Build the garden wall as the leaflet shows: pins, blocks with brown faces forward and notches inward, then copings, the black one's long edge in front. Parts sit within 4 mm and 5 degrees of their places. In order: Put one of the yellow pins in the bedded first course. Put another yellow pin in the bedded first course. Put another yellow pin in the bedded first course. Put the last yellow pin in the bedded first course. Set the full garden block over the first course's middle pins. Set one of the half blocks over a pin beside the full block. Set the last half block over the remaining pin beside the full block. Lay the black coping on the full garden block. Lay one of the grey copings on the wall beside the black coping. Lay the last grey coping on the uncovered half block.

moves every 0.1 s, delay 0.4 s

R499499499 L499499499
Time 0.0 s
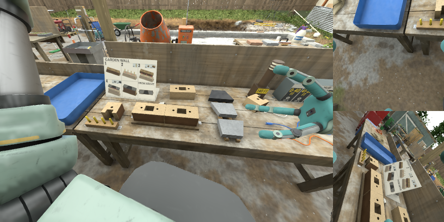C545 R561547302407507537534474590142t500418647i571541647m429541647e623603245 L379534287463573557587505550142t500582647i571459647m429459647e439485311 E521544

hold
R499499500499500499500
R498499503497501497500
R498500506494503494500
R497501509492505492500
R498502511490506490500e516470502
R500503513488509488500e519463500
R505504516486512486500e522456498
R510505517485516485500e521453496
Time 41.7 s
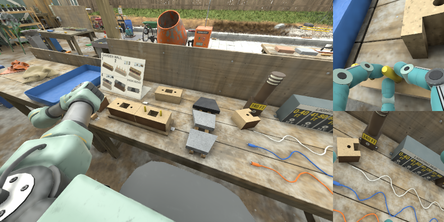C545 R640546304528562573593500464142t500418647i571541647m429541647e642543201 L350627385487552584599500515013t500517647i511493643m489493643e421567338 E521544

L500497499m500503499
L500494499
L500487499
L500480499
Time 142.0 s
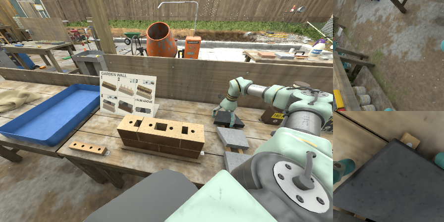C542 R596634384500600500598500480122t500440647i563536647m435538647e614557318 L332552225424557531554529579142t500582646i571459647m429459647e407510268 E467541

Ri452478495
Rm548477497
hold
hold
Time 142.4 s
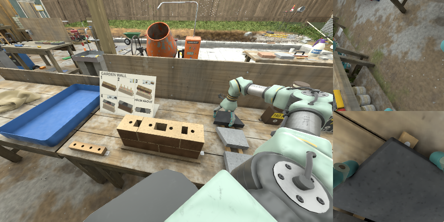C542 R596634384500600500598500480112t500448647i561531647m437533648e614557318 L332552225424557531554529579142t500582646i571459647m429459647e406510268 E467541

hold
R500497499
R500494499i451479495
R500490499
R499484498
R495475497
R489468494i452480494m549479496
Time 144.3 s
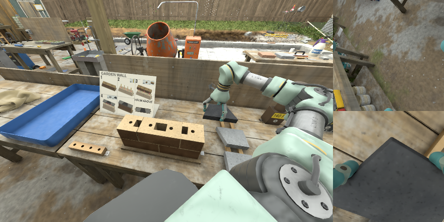C542 R566608371500600500598501480112t500448647i561531647m437532648e613554319 L332552224424557531554529579142t500582646i571459647m429459647e406510267 E467541

R439473472m550481496
R437477471e458479531
R436482471e453479531
R436485470e449480530 L500499498
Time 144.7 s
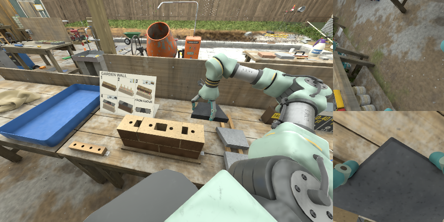C542 R549599364500600500598501480112t500448647i561531647m437532648e607549325 L332553224424557531554529579142t500582646i571459647m429459647e407510267 E467541

R436489470e444483529
R436491470
R436492471t500522497i450482494m551481496
R439492472
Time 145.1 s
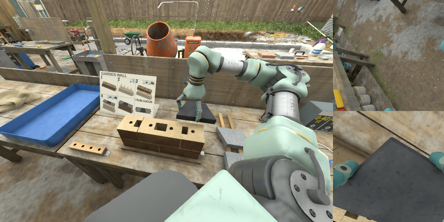C542 R525592354500600500598500480112t500448647i561531647m437533648e591541337 L332553224424557531554529579142t500582646i571459647m429459647e407510267 E467541

R446493475
R455493478499501499500
R468494484
R479494488
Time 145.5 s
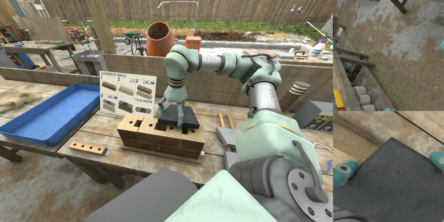C542 R504590344500600500598500480112t500448647i561531647m437533648e571537346 L332552224424557531554529579142t500582646i571459647m429459647e407509267 E467541

R490495493500500500500
hold
hold
hold
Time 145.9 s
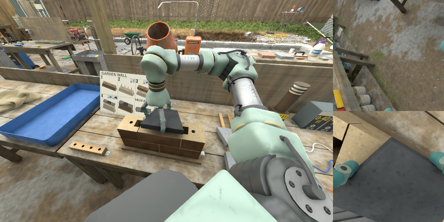C542 R490589338500600500598500480112t500448647i561531647m437533648e559536349 L333553224424557531554529579142t500582646i571459647m429459647e408509267 E467541

hold
hold
hold
R500496499499500498500
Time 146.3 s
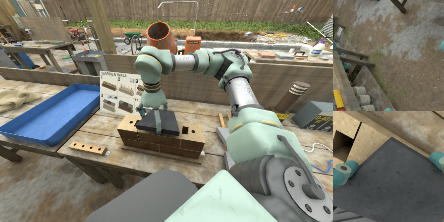C542 R487589337500600500598500480112t500448647i561531647m437533648e556536349 L333552224424557531554529579142t500582646i571459647m429459647e408509267 E467541

R501496499t500521497i449482494m552481496
hold
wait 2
R500498498
R500502498
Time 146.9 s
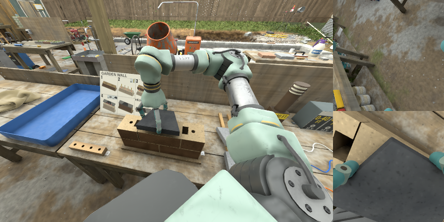C542 R487589337500600499598500480112t500448647i561531647m437533648e556536349 L333552224424557531554529579142t500582646i571459647m429459647e408509267 E467541

R500507497
R500510497
R500511498
R500509498t500520497i448483493m553481495
R500506499500500499500
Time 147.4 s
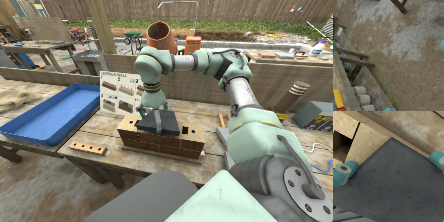C542 R487591337500600499598499480112t500448647i561531647m437533648e556537349 L333552224424557531554529579142t500582646i571459647m429459647e408509267 E467541

R501503498i449483494m552482496
hold
hold
Rm554481495
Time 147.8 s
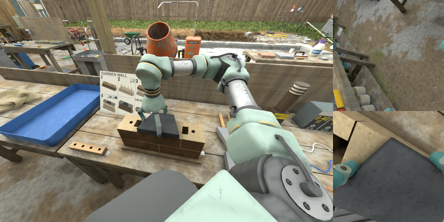C542 R487595337501600499598499480112t500448647i561531647m437533648e556540350 L333552224424557531554529579142t500582646i571459647m429459647e408509267 E467541

hold
R500498499
Rt500494501i481494503m522493504
Rt500488500i499499503m502499503
Rt500486499i495497504m506496504
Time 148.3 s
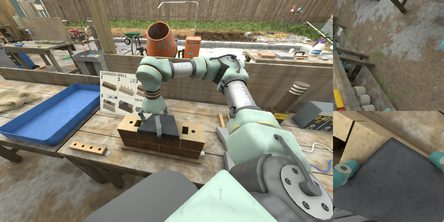C542 R487596337501600499598499480112t500448647i561531647m437533648e556540350 L333553224424557531554529579142t500582646i571459647m429459647e408509268 E467541

Rt500488499i493497504m507497504
Rt500500501i494499503m505499503
Rt500505501i497502502m502502502
Rt500507500i500506500m497506499
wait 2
